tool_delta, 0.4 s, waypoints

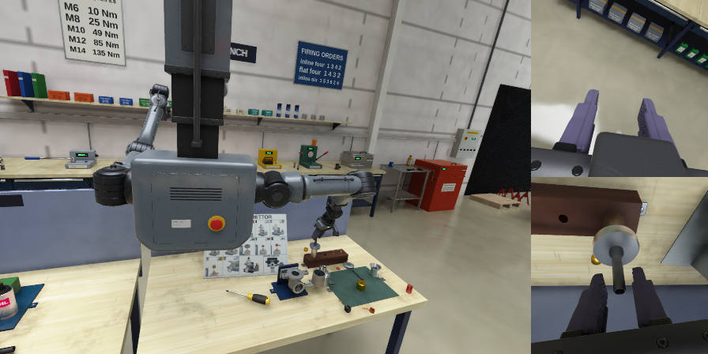R 343 662 1216, -23 91 34, -82 0 -57, 30. L -590 110 1420, -32 66 68, 84 -14 53, 47. Base. Camera 841, 2 27 96, 100 -9 0

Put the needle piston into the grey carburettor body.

R502499506500500500470 L501500500499499500500 B500500500
